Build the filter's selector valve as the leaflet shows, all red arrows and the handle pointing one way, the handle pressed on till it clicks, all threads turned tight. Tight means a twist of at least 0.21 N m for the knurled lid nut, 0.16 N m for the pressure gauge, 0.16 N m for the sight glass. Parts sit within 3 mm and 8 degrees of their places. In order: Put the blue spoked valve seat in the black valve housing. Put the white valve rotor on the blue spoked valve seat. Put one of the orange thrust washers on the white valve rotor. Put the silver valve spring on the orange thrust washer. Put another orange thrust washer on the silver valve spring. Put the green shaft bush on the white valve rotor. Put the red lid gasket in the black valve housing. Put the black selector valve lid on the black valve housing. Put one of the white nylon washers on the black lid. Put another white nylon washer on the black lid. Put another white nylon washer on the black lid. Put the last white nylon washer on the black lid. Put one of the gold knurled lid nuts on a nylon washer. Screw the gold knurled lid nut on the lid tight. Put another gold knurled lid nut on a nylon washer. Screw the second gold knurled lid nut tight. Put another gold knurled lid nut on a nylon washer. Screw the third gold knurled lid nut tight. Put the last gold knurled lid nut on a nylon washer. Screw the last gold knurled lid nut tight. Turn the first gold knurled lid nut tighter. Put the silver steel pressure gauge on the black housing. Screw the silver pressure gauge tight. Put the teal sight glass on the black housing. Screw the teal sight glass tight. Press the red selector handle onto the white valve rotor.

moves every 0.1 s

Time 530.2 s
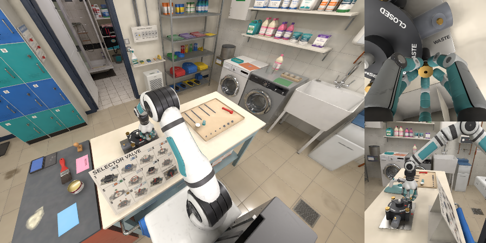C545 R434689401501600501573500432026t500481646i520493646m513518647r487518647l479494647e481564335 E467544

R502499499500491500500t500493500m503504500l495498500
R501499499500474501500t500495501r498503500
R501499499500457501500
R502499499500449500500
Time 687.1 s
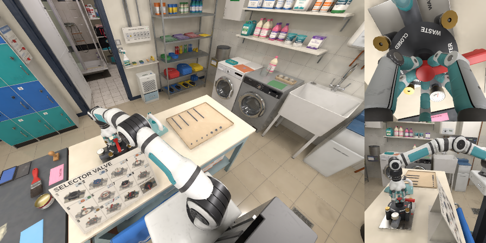C545 R380683385508600498440503420027t500478643i521492644m512518644r488517644l480493643e454590329 E467544

R502495500t498522486i474522477m494468481r514471477l528507482
Rt498524483i470522473m492466477r516469473l531509478
R502496500t498524484
R502499500t498524484
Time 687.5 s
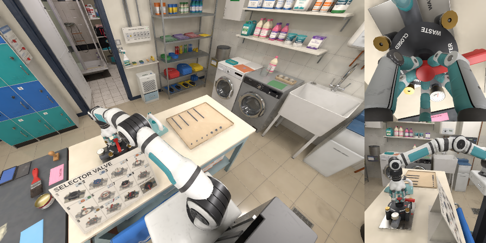C545 R380683385508600498440503420026t500478643i521492644m512518644r488517644l480493643e455590329 E467544

R503500499t498524484
R503500499t498524484l530509479
Rt498524484
Rt498523484i472522474m493466478r515470474l529508480
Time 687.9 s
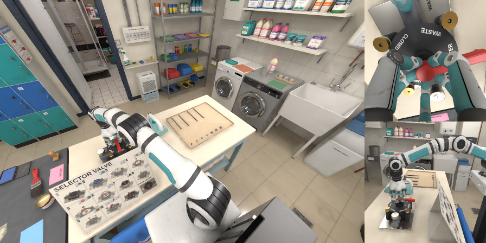C545 R380683385507600498440503420026t500478643i521492644m512518644r488517644l480493643e454590329 E467544

Rt498518489i479521482m498472485r511474481l522506487
Rt498516491i481521484m500473487r510476484l520505489
Rt498516491
R502500499t498517490r510476483
Rt498518489i479522482m498472485r511475481l522506487
Rt498521487i475522479m496469482r514472478l526507484
Rt498523485i472523475m493466478r516470474l529509480
Rt498525483i470523473m492465476r517469472l531509478
Rt499521486i470517476m489470479r515472477l527508482
Rt499509495i488510493m497486494r507487492l512503494
Rt500499500i500500501m500500501r500500501l500500501
Ri501500500m501500500r500501500
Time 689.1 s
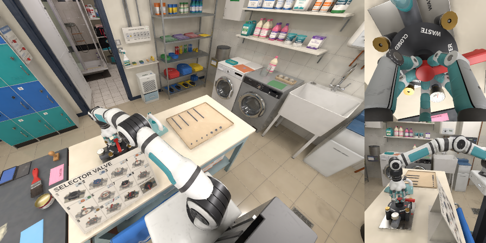C544 R380683385508600498440503420027t500478644i521491644m512518644r488517644l479493644e454590329 E467544

Rm501500500l500500499
Rt500500499i501501499m501500499r500500499l500500499
Rt500498500i502501500m502501500r499501500l499499499
Rt500494500i507500500m506505500r495506500l494498500
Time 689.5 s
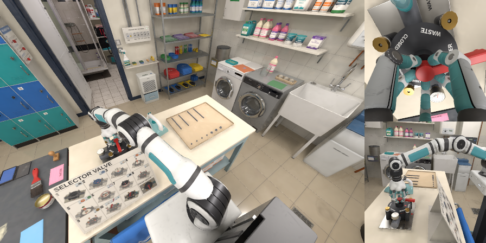C544 R380684385508600498440503420032t500475644i523490644m512521644r487519644l477492644e454590329 E467544

Rt500490502i510499501m508507501r493508501l491497501
Rt500493502i511499502m509508502r494507502l491497502
Rt500496502i506499502m504504502l495499502
Ri502500501
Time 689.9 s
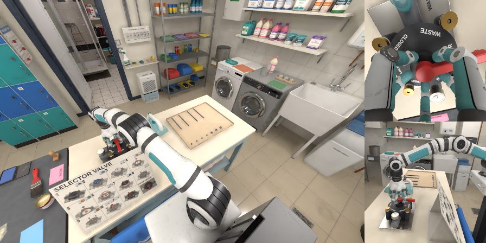C544 R380684385508600498440503420051t500467646i533490646m521528646r481526646l468489645e454590329 E467544

hold
Ri499500500r500501500
hold
R502492499m499500500
R502484499t500499500
R501474499
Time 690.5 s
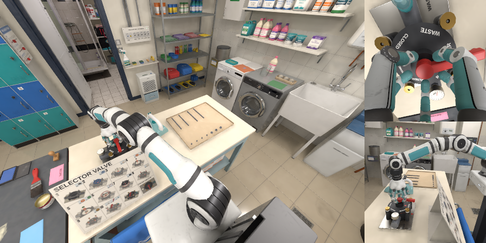C545 R380682385507600498440503420052t500467646i532489646m520528646r480527646l468490646e455588328 E467544

R502467499500500501500
R502462500501500502500
R502461500501500503500
R502460500500500503500
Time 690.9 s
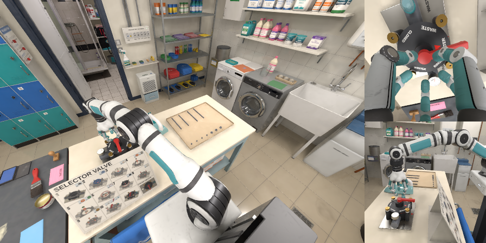C544 R380666385505600499440502420052t500466646i532489646m520528646r480528646l468490646e458580327 E467544

R502461500500500503500
R502468500
R502476499500500501500
R501486499500500501500
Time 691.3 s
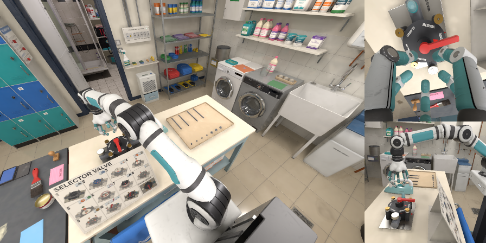C544 R380653385502600499440500420052t500466646i532489646m520528646r480528646l468490646e460575325 E467544

hold
hold
hold
hold
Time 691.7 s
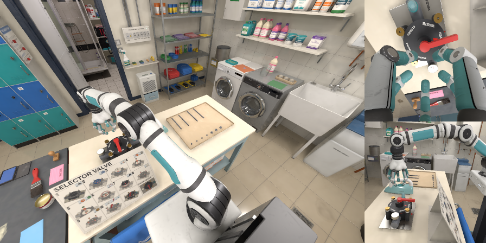C544 R380651385501600499440500420052t500466646i532489646m520528646r480528646l468490646e461575325 E467544

hold
hold
hold
hold
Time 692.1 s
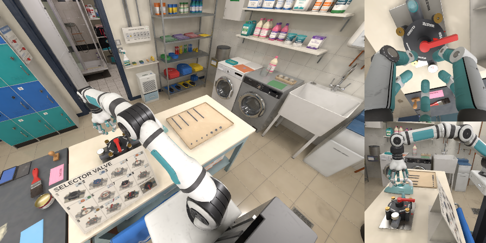C544 R380651385501600499440500420052t500466646i532489646m520528646r480528646l468490646e461575325 E467544

hold
hold
hold
hold
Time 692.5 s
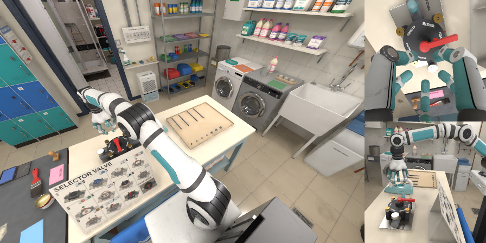C544 R380651385501600499440500420052t500466646i532489646m520528646r480528646l468490646e461575325 E467544

done
